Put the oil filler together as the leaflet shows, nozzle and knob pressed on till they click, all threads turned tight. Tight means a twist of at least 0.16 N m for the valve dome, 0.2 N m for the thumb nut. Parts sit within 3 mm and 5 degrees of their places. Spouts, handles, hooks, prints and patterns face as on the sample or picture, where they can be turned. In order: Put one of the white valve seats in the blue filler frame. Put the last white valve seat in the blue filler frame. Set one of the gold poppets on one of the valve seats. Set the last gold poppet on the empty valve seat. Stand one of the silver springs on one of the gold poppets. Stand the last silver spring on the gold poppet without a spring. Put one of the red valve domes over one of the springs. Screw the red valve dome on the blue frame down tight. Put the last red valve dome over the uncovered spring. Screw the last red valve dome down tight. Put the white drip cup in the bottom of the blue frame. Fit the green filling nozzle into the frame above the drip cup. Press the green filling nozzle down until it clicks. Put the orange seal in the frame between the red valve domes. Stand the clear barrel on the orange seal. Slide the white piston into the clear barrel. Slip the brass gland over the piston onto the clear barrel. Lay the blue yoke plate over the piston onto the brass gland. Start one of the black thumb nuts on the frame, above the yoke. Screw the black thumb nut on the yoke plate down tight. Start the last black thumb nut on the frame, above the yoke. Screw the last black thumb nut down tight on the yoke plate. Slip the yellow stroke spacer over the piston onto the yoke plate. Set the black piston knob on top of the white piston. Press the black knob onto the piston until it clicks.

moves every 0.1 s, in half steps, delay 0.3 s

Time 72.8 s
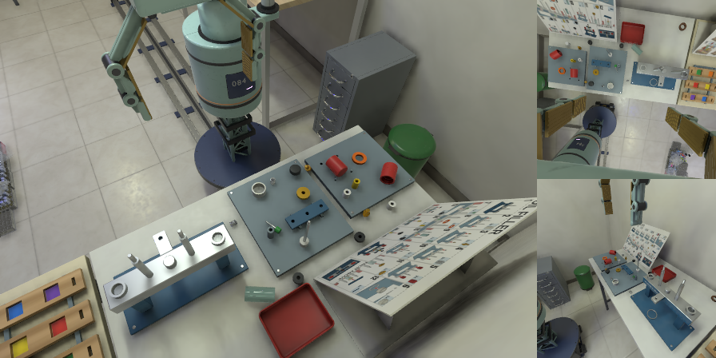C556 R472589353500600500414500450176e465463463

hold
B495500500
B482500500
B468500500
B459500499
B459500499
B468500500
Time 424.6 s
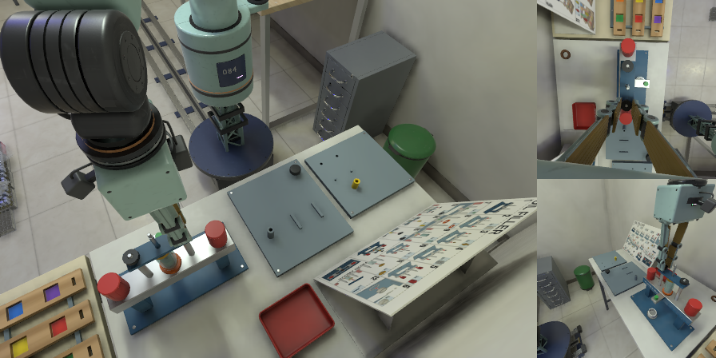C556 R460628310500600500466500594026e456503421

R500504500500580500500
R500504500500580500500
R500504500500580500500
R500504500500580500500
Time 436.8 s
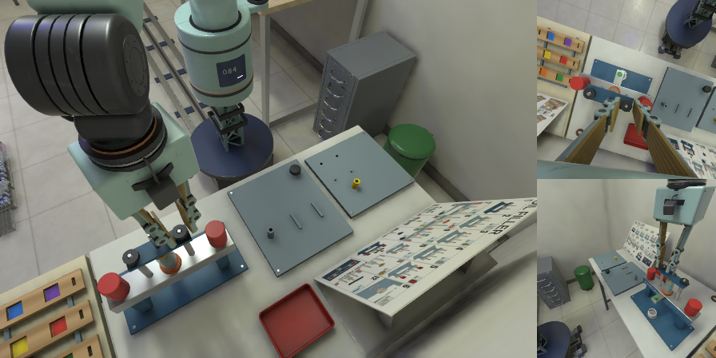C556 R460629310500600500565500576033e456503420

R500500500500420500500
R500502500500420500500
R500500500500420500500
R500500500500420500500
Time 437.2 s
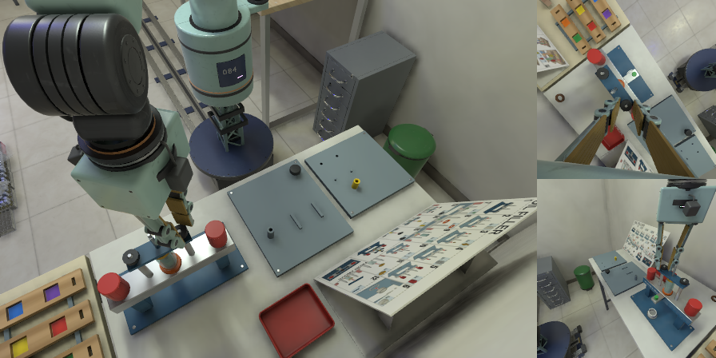C556 R460629310500600500516500599033e456503420

R500500500500420500500
R500500500500420500500
R500500500500420500500
R500500500500418500500
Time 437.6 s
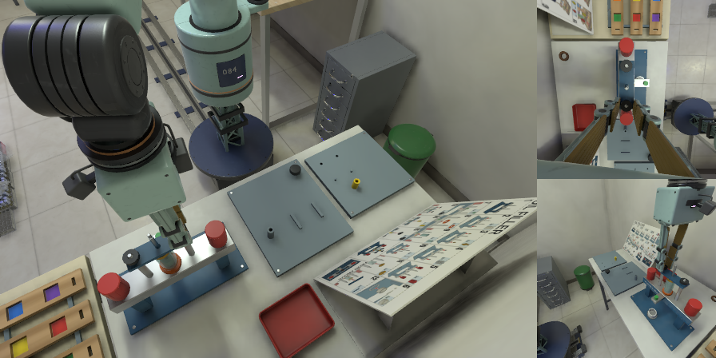C556 R459629310500600500455500589033e456504420

R500500500500420500500
R500500500500420500500
R500500500500420500500
R500500500500420500500
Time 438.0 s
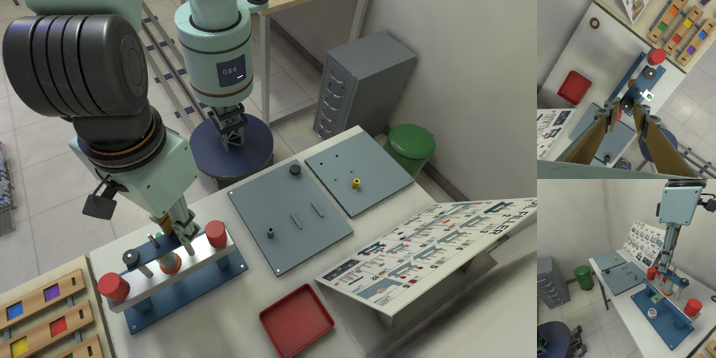C556 R460629310500600500408500539033e456504420

R500500500500420500500
R500500500500420500500
R500500500500420500500
R500500500500420500500
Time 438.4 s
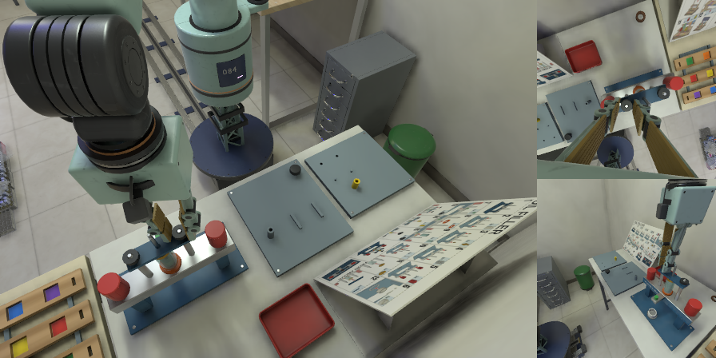C556 R460629310500600500403500478033e456504420

R500500500500420500500
R500500500500420500500
R500500500500420500500
R500500500500420500500
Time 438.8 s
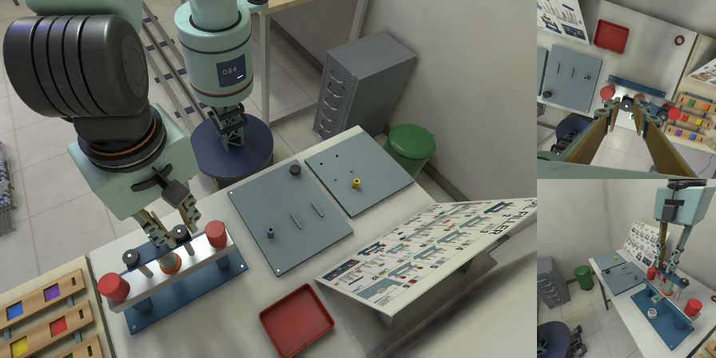C556 R460629310500600500434500425033e456504420

R500500500500420500500
R500500500500420500500
R500500500500420500500
R500500500500420500500
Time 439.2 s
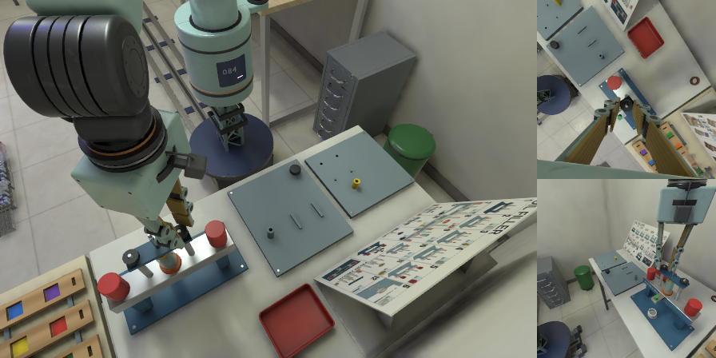C556 R460629310500600500490500400033e456504420

R500500500500420500500
R500500500500420498500
R500500500500420498500
R498500500500420500500
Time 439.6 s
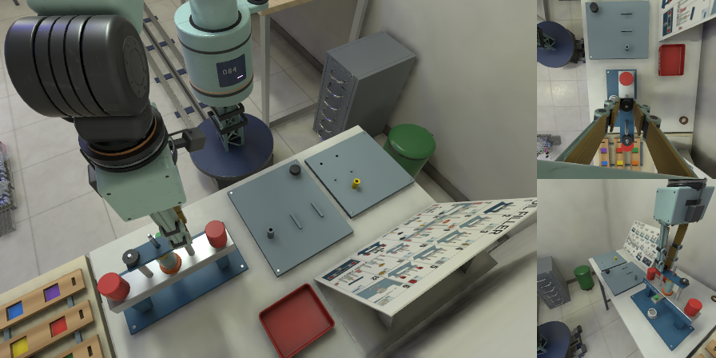C556 R460629310500600500543500410033e456504420

R500500500500420500500
R500500500500432500500
R500500500500464500500
hold
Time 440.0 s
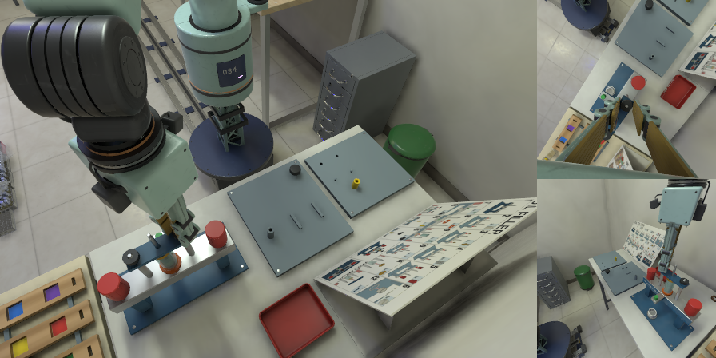C556 R459629310500600500588500452033e456504420

hold
R500500500500502500485
hold
hold
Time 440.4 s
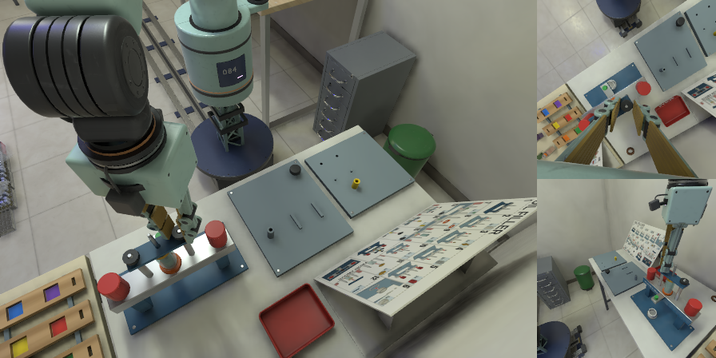C556 R460629310500600500598500482033e456504420

hold
hold
hold
R500500500500502500500
